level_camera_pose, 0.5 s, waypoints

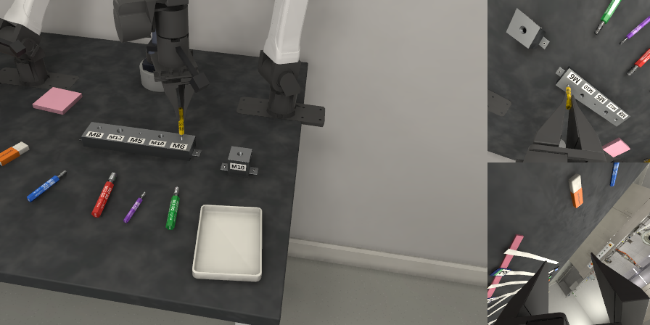R -522 478 717, -9 66 -75, 66 -53 -54, 75. L -99 497 697, -1 100 -3, -95 -2 -30, 8. Camera 585, 3 66 75, 100 -4 0
R370620429491566425566447446075 L475624424499600497405498470008

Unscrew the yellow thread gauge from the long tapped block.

L476624425500600498478498402000
